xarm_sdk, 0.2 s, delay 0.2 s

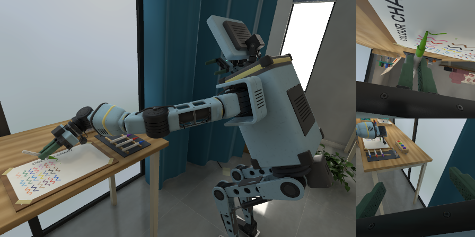R 435 -92 300, 46 86 -24, 86 -36 36, 110. L 520 853 41, 2 87 -49, -100 1 -1, 9. Base. Camera -231 972 472, 60 -70 -40, -74 -67 6
right.set_servo_cartesian([434.5, -92.5, 299.9, 123.8, -64.1, 120.9])
right.set_gripper_position(850)
left.set_servo_cartesian([519.9, 853.0, 40.9, -179.2, 60.8, -90.2])
left.set_gripper_position(71)
base.move(0.0, 0.0, 0.0)

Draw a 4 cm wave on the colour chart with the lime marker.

left.set_servo_cartesian([526.0, 850.6, 40.2, -179.2, 60.8, -90.2])
left.set_gripper_position(0)
